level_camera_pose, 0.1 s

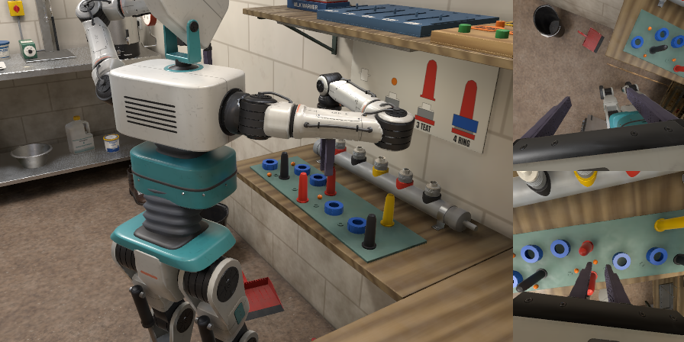R 204 604 1323, 1 100 0, 19 0 -98, 30. L -218 393 1567, 0 100 0, 85 0 -53, 128. Base. Camera 718, 0 42 91, 100 1 0
R551651581501600500519500402030 L445598642500600500585500447128 B500500500

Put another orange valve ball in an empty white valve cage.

R547662582500600500522500402030 L446598642
